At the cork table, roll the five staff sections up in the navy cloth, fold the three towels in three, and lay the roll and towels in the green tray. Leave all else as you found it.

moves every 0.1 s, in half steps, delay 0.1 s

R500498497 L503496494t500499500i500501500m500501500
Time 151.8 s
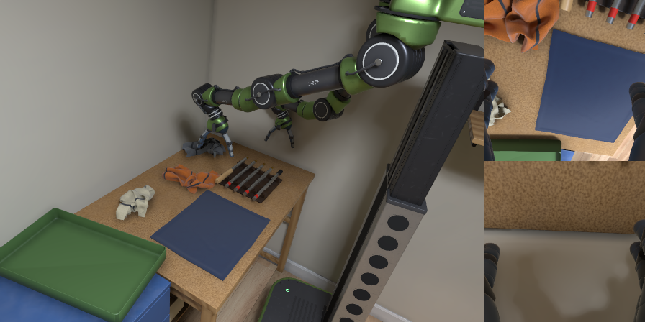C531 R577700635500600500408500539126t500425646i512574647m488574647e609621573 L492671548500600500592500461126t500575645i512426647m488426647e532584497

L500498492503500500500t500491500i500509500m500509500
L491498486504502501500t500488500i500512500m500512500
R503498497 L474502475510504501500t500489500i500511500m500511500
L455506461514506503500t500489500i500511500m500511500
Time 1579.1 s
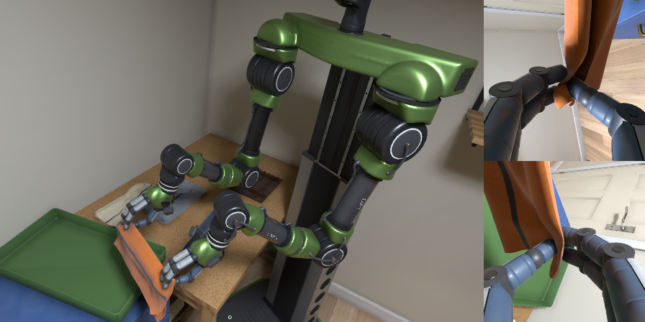C531 R434672426431553451457415470001t500485644i512503647m488503646e520670501 L472672379426553459547585526000t500509644i512494647m488492646e578670417

R501548501e499552499 L503548500e499552499
R501548501e497552497 L503548500e499552499
R501550501e499552499 L503550500e499552499
R501542501e496552496 L501544501e496552499
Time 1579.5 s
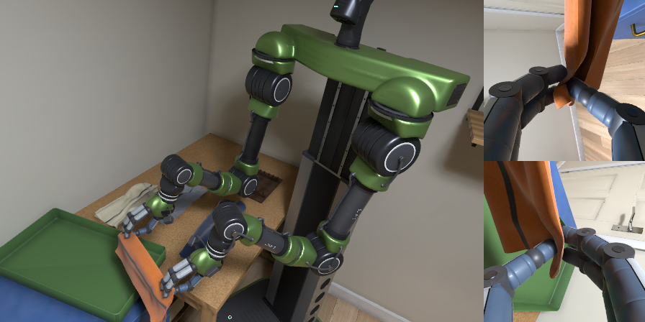C531 R434680426431553451457415470001t500485644i512503647m488503646e520677501 L472680379426553459547585526000t500509644i512494647m488492646e578676417

R501530501e494542494 L501530501e492542497
hold
hold
hold
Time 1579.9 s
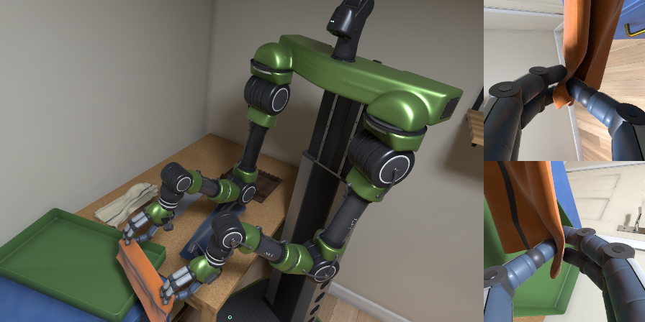C531 R434686426431553451457415470001t500485644i512503647m488503646e519684500 L472686379426553459546585526000t500509644i512494647m488492646e577684417

hold
hold
hold
hold
hold
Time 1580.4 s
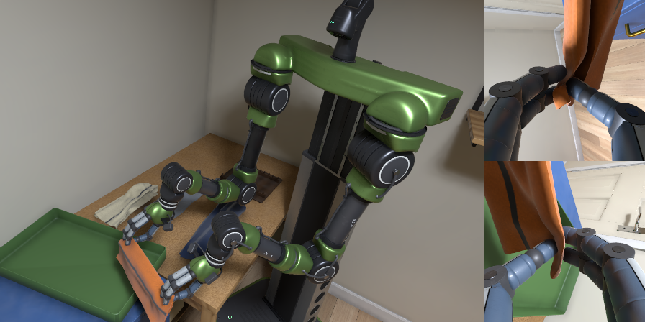C531 R434686426431553451457415470001t500485644i512503647m488503646e519684500 L472686380426553459547585526000t500509644i512494647m488492646e577684417

hold
R496498501500498500500 L499498504500498500500
R489498503500496500500 L492498509
R470500504500494500500 L480500517501494501500
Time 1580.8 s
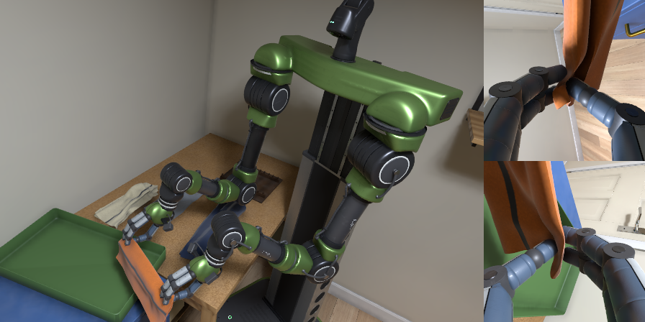C531 R434686426431553451457415469001t500485644i512503647m488503646e519684500 L472686380426553459546585526000t500509644i512494647m488492646e577684417

R455500506501490499500 L469502526503492500500
R439502507501486499500 L456502533503488500500
R431502510501484499500 L449500537503486500500
R425502510501484499500 L446502540503484500500
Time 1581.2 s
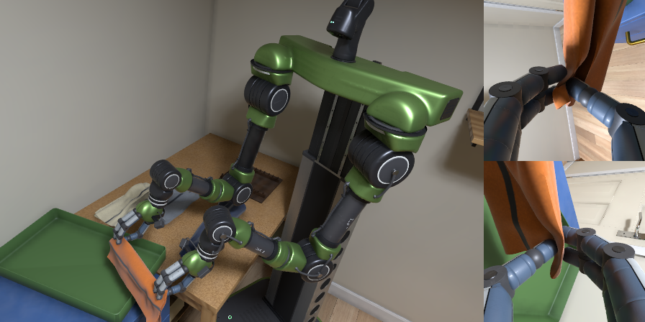C531 R424686427435554446458416466001t500485644i512503647m488503646e513683498 L465686385429554455545584530000t500509644i512494647m488492646e571683417

R424500512503484500500 L448502541504484501500
R425500510503484500500 L446502543504484501500
R425500510503482500500 L448500541504486501500
R425500510501482499500 L446500540503486500500
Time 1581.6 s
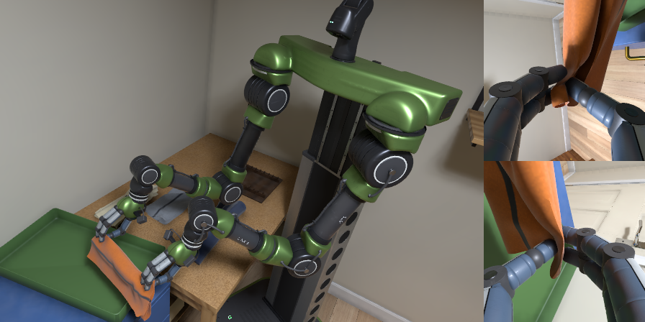C531 R413687429440555441461416461001t500485644i512503647m488503646e506681496 L456687391433555450541584536000t500508643i512494647m488492646e565681419

R424500509501484499500 L446500540503486500500t500481490
R424500509501484499500 L446502543503484500500
R424498509503484500500 L448502541504484501500
R425498510503484500500 L448500541504484501500
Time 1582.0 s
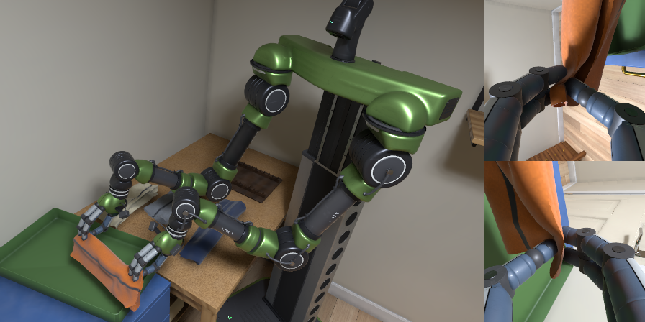C531 R399687430447556436465417457001t500485644i512503647m488503646e495676493 L447687397438555445538583540000t500508643i512494647m488492646e555677421

R425498510503484500500 L446500540504486501500
R425500510501482499500 L448500538504484501500
R425500507501482499500 L446502540504486501500
R425500507501484499500 L448500538504484501500
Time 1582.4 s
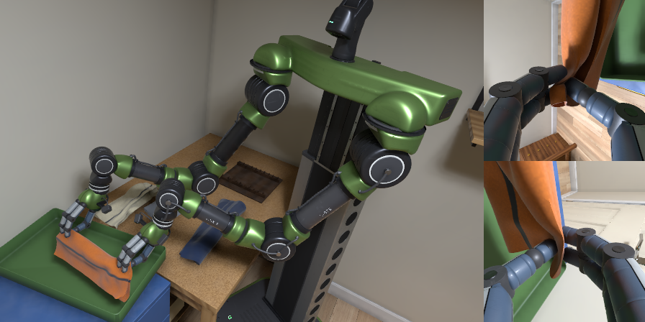C531 R384688432456557431469418452001t500485644i512503647m488503646e480668492 L436688405444556440533582546000t500508643i512494647m488492646e543670425

R427500509503484500500 L449500540506486500500
R432498509503486500500 L454500536503486500500
R441498509503486500500 L459500533503488500500
R456498504501490499500 L470500524503492500500
